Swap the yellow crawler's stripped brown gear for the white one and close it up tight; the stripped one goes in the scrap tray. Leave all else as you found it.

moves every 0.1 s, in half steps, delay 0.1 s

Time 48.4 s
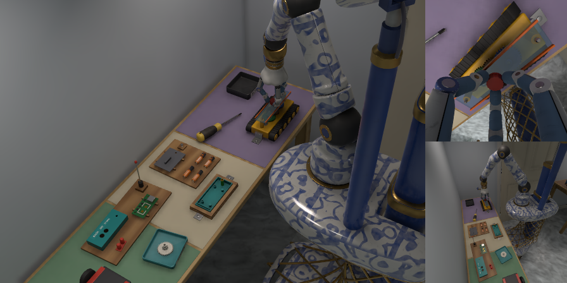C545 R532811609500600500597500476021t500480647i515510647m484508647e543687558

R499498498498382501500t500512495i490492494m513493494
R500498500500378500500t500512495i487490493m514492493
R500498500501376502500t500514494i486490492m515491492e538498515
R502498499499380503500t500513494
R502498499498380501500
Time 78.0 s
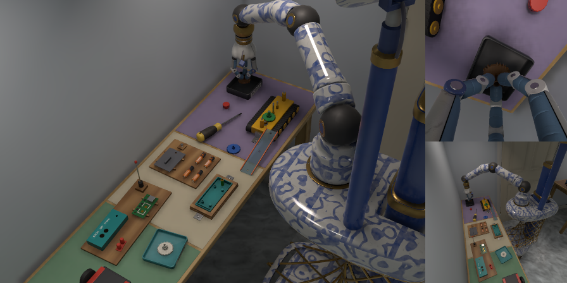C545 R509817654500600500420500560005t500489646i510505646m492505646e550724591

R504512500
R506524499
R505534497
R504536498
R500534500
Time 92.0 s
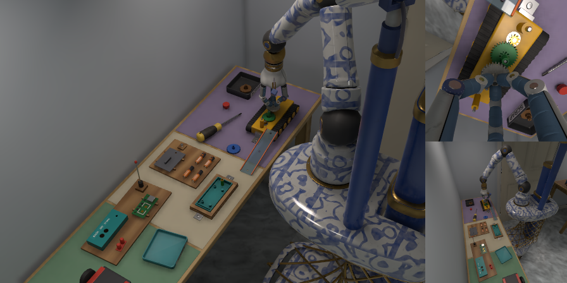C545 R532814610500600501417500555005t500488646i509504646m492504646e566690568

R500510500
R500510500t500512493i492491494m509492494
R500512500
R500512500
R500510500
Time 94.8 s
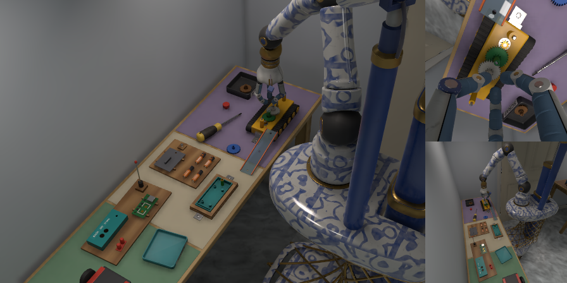C545 R527807605500600501416499555016t500484646i514507646m486507646e564686563

R406500412
R404502409
R411514417498502501500e447506492
R426530429
R447550450
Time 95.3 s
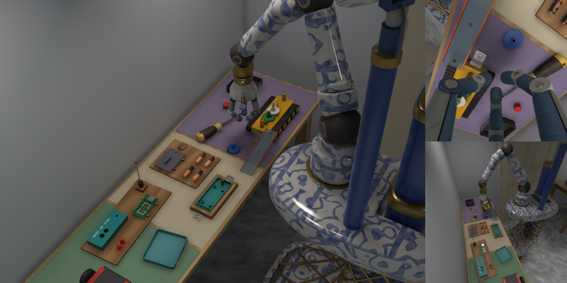C545 R504808584500600501416500555017t500484646i515507646m486508646e550684557

R468560471498500501500
R487552486
R496534495
R501516497
hold
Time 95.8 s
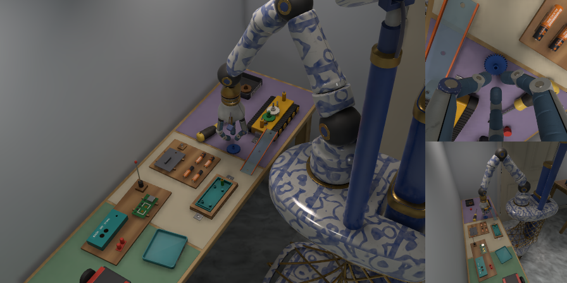C545 R496820576500600500417500555017t500484646i515507646m486508646e539690561

hold
hold
hold
R501508502500502500500
R501520502
R500536500500504500500
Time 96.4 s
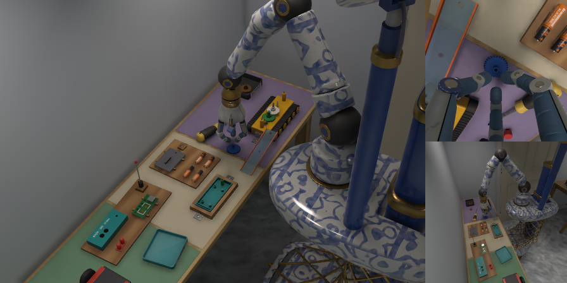C545 R496822576500600500417500556017t500484646i515507646m486508646e538691561

R500544500
R500540500
R500528500
R500514500
hold
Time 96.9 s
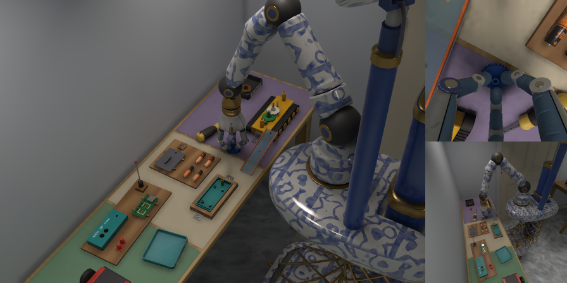C545 R496831576500600500418500557017t500484646i515507646m486508646e533697564

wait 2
Rt500504500i496499500m503498500
hold
Rt500504500m503498500
Rt500499500i496498500m503498500
Ri501500500m503498500
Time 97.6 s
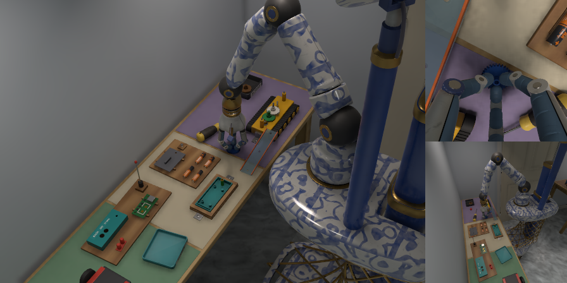C545 R496831577500600500418500557010t500488646i512507646m489506646e532697564

Rm504498500
Rm504498500
Rt500502499i498498499m501499499
Rt500506497i492495496m504497496
Rt500510495i487492493m509494493
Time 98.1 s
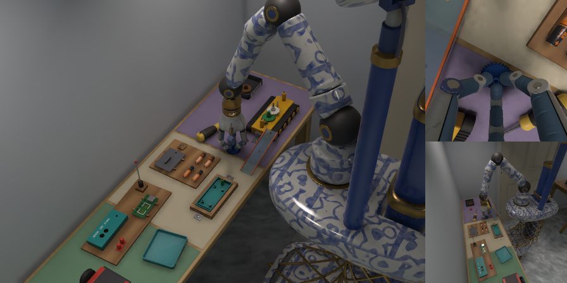C545 R496831577500600500418500557008t500486646i512507646m493504646e532697564

R500494500t500510495i487492493m510493493
R500484500i489492494
R500466500m508496496
R500446500500502500500t500507497i492493495m506498497
R504424505t500507497m507498496
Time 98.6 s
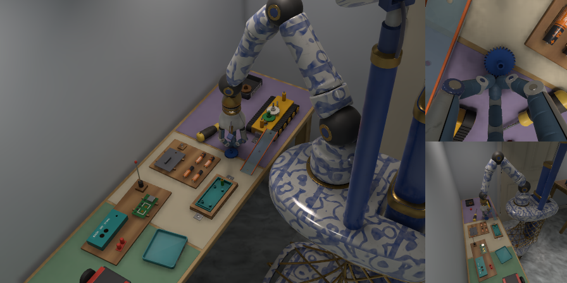C545 R496828577500600500418500557000t500490644i506504644m497500642e534695563

R512410512499504498500t500498502i502500502m496504504
R512436510t500501502i499498502m499502504
R504474505t500503501
Rt500505500i495497500m502500501
Rt500506500
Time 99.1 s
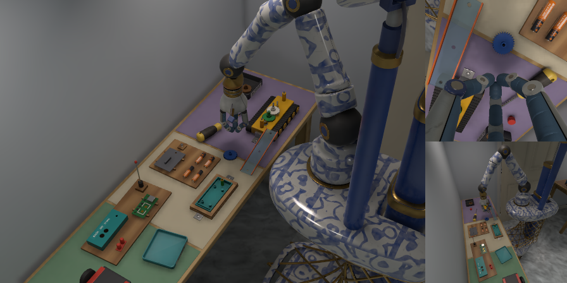C545 R498812578500600500419500559001t500489647i508504648m494503647e544686557

Rt500502499i496498498m503499499
R497500495500506500500t500500499i498499498m502499499
R495500489500512500500t500496499i502501498m497502499
R490498480500528500500t500494499i506504499m493505499
R487500473500544500500t500494499i507504499m492505499
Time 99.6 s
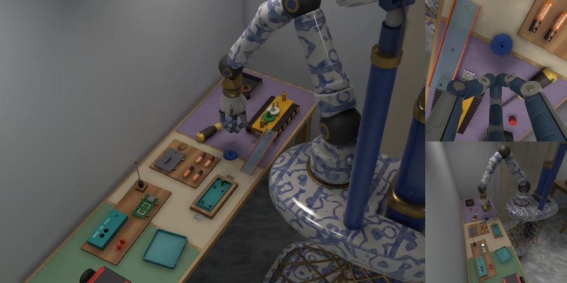C545 R497812577500600500422500562001t500490647i508504647m494503647e543686557

R485508469502562499500
R485520469502574499500t500498500
R489528477500574500500
R495534485500564500500
R499530494500548500500
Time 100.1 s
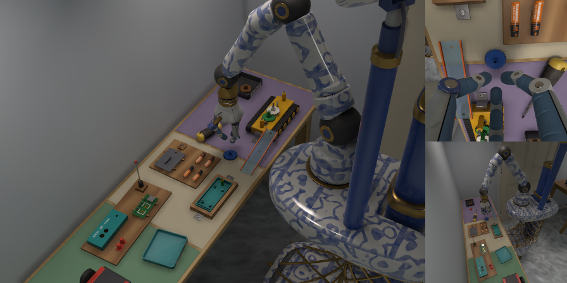C545 R493816570500600500465500594017t500484646i514508646m486508646e535686551

R499522498500530500500
R500512500500514500500
R500506500
hold
hold
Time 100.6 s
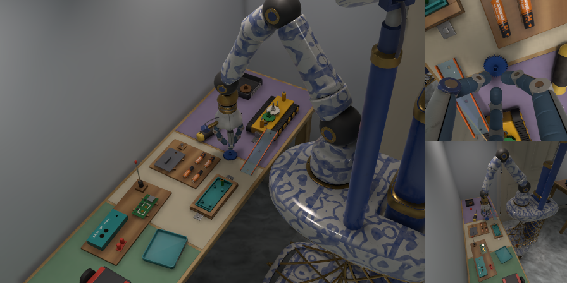C545 R493821569500600500490500599017t500484646i514508646m486508646e531689551

R502508499500498500500
R502520499500496500500
R500534500500494500500
R500544500500494500500
R502540499
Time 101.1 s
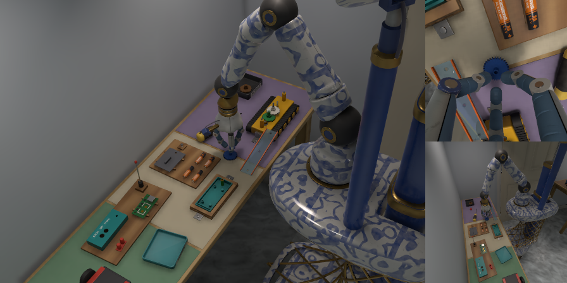C545 R493825569500600500487500599017t500484646i514508646m486508646e528691553

R502528499
R500512500
R500504500
hold
hold
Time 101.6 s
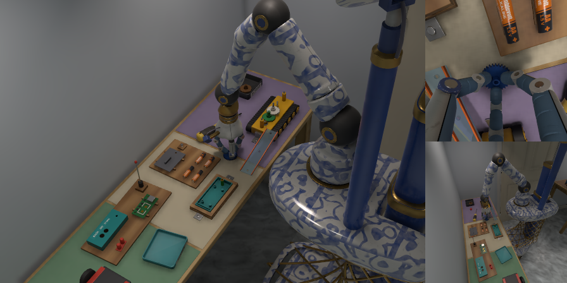C545 R493831569500600500486500599017t500484646i514508646m486508646e524695555

Rt500501500
Rt500505500i496498500m504498500
hold
Rt500505500
Rt500505500i496498500m504498500
Rt500499500i501500500m504498500
Rt500501500i500499500m500499500
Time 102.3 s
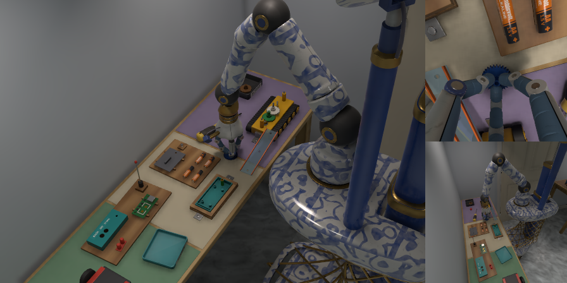C545 R494831569500600500486500599008t500489647i511507647m490506647e524695555

Rt500505498i494496497m505497497
Rt500510495i488494494m509495494
Rt500512494i486492491m513493492
Rt500510494
R500492500m512494493
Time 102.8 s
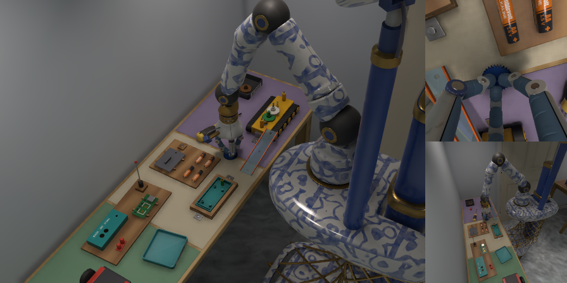C545 R494831569500600500486500599005t500491646i510506646m491505646e524695555

R500480500i488491493
R500456500500496500500
R501434502500492500500
R507412510500486500500i487491492e567452483
R516400519500480500500
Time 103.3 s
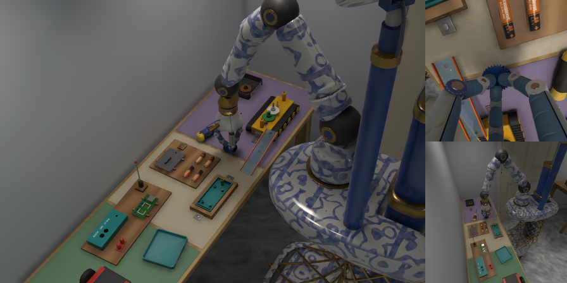C545 R494821569500600500482500598005t500491646i510506646m491505646e530690552

R531414536500476500500
R543444548498474501500
R560472569498470501500
R575490586500464500500
R586498594500460500500
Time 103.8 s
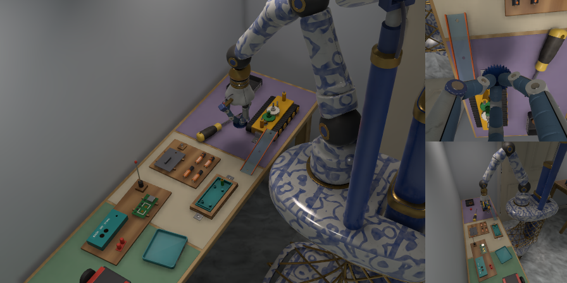C545 R505805582499600500459500591005t500491646i510506646m491505646e547681550

R590502599500458500500
R591500600500460500500t500509496i486491491m512496493
R590500599502462499500
R580504586502470499500
R566508572502478499500
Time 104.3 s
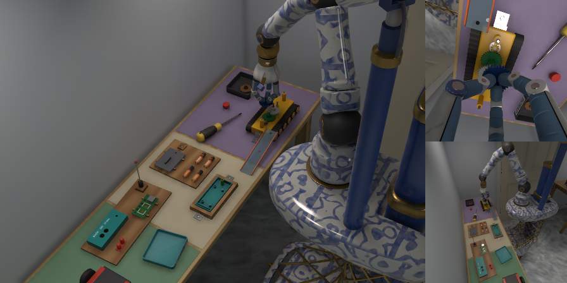C545 R528805607499600500430500572005t500491646i510506646m492505645e561684560

R544512550502486499500
R523518524
R508516507
R501508502
hold
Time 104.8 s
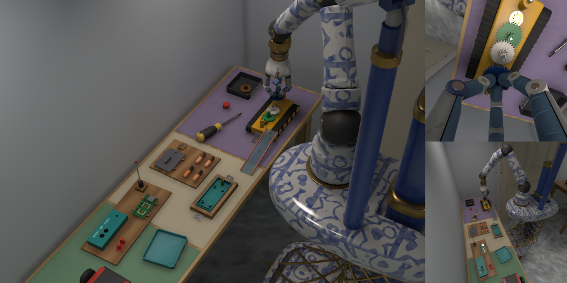C545 R537809616500600500425500566005t500491646i510506646m492505645e566688566

hold
hold
R500500500497498499500
R502502499
R502504499497498499500
R502506499498500501500
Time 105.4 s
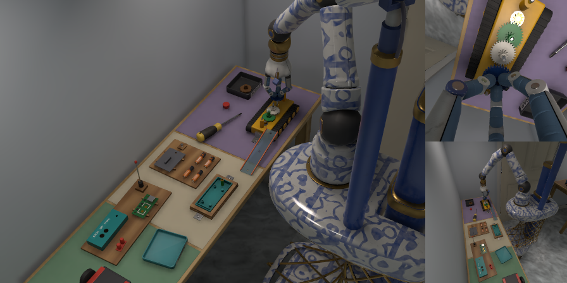C545 R537809616500600499424501565005t500491646i510506646m492505645e566689567

R500508500e509506509
R500510500
R500510500
R499510498
R500510500
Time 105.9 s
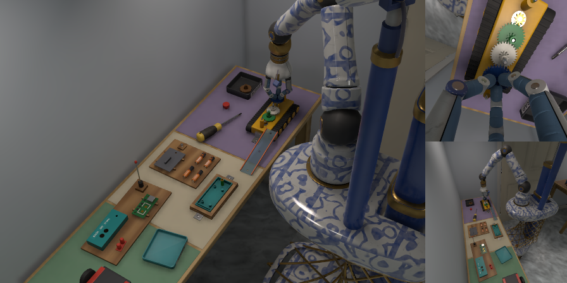C545 R537811616500600498424501565005t500491646i510506646m492505645e567690569

R500510500
R500510500
R500512500
R500512500
R500510500
